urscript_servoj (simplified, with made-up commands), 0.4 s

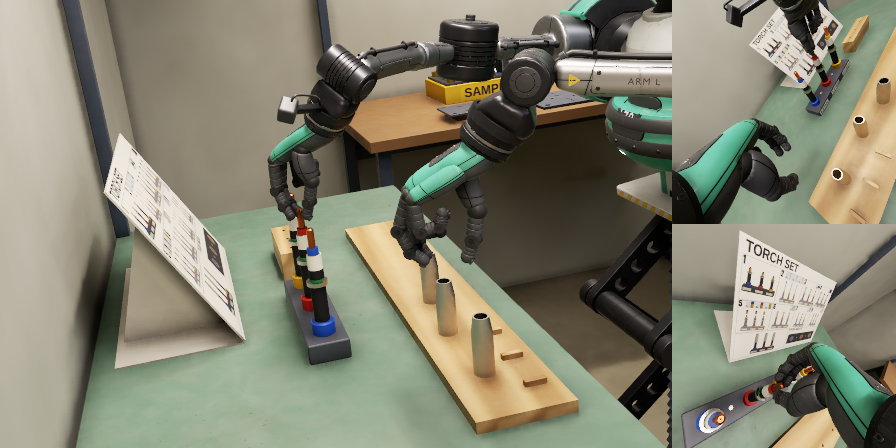R joints 105 -10 -94 37 62 -97 94, 648 5 170, 0 0 -100, 63 -77 0, 9, tips 15 35 124, 24 59 125, 6 59 125, -10 41 63, -21 39 57. L joints 125 74 -110 106 98 -58 1, 523 289 180, 0 1 -100, -87 50 1, 34, tips 15 -22 124, 24 -71 125, 6 -71 125, -10 -40 66, -21 -39 59. Torso joints 249. Base. Camera 775 1106 519, -15 -93 -32, -97 20 -12
right: servoj([1.8361, -0.1674, -1.6337, 0.6503, 1.0833, -1.6952, 1.6423])
right: rq_move(230)
right: set_thumb([0.015, 0.035, 0.124])
right: set_index([0.024, 0.059, 0.125])
right: set_middle([0.006, 0.059, 0.125])
right: set_ring([-0.010, 0.041, 0.063])
right: set_little([-0.021, 0.039, 0.057])
left: servoj([2.1770, 1.2881, -1.9142, 1.8416, 1.7126, -1.0166, 0.0205])
left: rq_move(165)
left: set_thumb([0.015, -0.022, 0.124])
left: set_index([0.024, -0.071, 0.125])
left: set_middle([0.006, -0.071, 0.125])
left: set_ring([-0.010, -0.040, 0.066])
left: set_little([-0.021, -0.039, 0.059])
set_torso([0.249])
set_base([0.000, 0.000, 0.0000])

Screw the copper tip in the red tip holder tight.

right: servoj([1.8416, 0.1820, -1.6068, 1.1492, 1.1192, -1.3767, 1.2086])
right: rq_move(219)
right: set_thumb([0.015, 0.033, 0.124])
right: set_index([0.024, 0.061, 0.125])
right: set_middle([0.007, 0.062, 0.125])
right: set_ring([-0.010, 0.041, 0.066])
right: set_little([-0.021, 0.039, 0.059])
left: servoj([2.1771, 1.2887, -1.9140, 1.8405, 1.7137, -1.0168, 0.0190])
left: rq_move(164)
left: set_index([0.024, -0.072, 0.125])
left: set_ring([-0.010, -0.041, 0.065])
left: set_little([-0.022, -0.039, 0.059])
set_base([0.000, 0.000, -0.0002])
